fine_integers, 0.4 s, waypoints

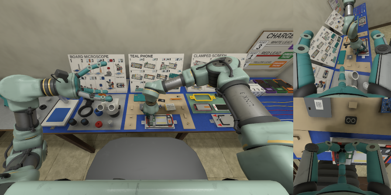R 434 -23 29, -1 0 -100, -44 -90 0, 15, tips 0 -15 133, 14 8 133, -13 8 133. L 404 169 331, 36 -90 -26, -92 -38 3, 142, tips 0 82 147, 71 -41 147, -71 -41 147. Base. Head 0 49. Camera 103 2 599, 66 0 -75, 0 -100 0
43442,-2267,2933,-30595,7048,90,1467,0,-1481,13290,1351,800,13296,-1344,771,13310,40437,16911,33112,17168,-11259,12976,14210,0,8201,14657,7109,-4104,14653,-7108,-4105,14653,0,0,0,-15,8503

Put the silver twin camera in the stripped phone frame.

43442,-2267,2933,-30631,7183,64,0,0,-1040,12948,667,359,12763,-625,335,12765,40512,16874,33087,17170,-11272,12982,14210,0,8202,14656,7110,-4105,14652,-7110,-4106,14652,37,-30,-2,-39,8484
